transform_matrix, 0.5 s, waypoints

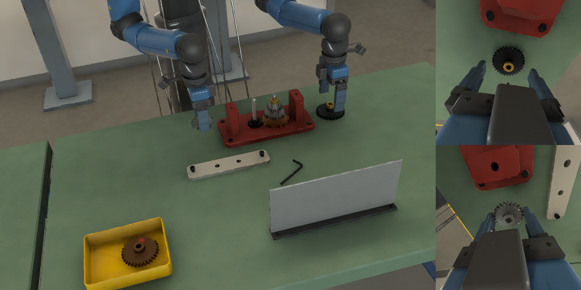R 323 -169 72, 0 0 -100, 95 -30 0, 63. L 438 202 54, 0 0 -100, -95 30 0, 94. Base. Camera 1275 -585 807, -70 34 -63, 50 86 -10
right matrix: 0.299 0.954 0.003 0.323 0.954 -0.299 0.000 -0.169 0.001 0.003 -1.000 0.072; gripper: 0.063
left matrix: -0.298 -0.955 0.000 0.438 -0.955 0.298 0.001 0.202 -0.001 0.000 -1.000 0.054; gripper: 0.094
base: 0.000 0.000 0.000

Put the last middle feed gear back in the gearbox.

right matrix: 0.366 0.930 0.000 0.350 0.930 -0.366 -0.002 -0.085 -0.002 0.001 -1.000 0.131; gripper: 0.053
left matrix: -0.298 -0.955 0.000 0.439 -0.955 0.298 0.001 0.202 -0.001 0.000 -1.000 0.054
